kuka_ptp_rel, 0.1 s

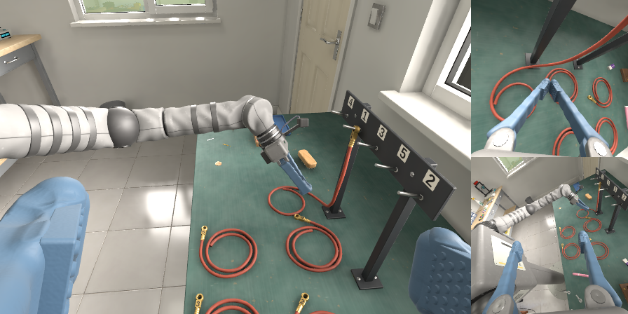R joints 59 46 17 137 -102 129 -7, 288 -202 1293, 29 80 -53, 83 -49 -28, 124. L joints 59 27 -57 65 -114 72 -38, 707 91 874, 26 -61 -75, -69 -66 30, 0. Camera 247 -234 1373, 46 66 -59, 81 -58 -1

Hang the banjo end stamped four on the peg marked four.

L: PTP_REL {A1 -0.31, A2 -0.11, A3 -0.27, A4 -0.06, A5 0.00, A6 -0.70, A7 -1.73}
L: GRIP(23.0)
